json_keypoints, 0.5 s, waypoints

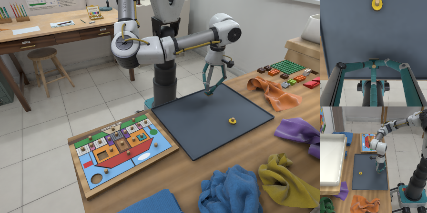R 408 -14 784, 0 0 -100, -52 -85 0, 6, tips 0 -8 198, 9 5 199, -9 5 199. Base. Camera 912 -581 1288, -66 39 -64, 52 86 -1
{"arm": {"points": [407.4, -13.8, 903.7, 414.9, -2.7, 783.7, 401.1, -25.3, 783.7], "thumb": [0.0, -8.5, 198.0], "index": [8.9, 4.7, 198.6], "middle": [-9.0, 5.2, 198.8]}, "base": [0.0, 0.0, 0.000]}

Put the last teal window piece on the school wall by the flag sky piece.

{"arm": {"points": [431.2, -224.8, 909.0, 436.8, -214.8, 788.9, 424.7, -235.5, 789.0], "thumb": [0.0, 3.8, 193.1], "index": [-9.5, -5.7, 190.9], "middle": [9.3, -4.6, 191.0]}, "base": [0.0, 0.1, 0.000]}
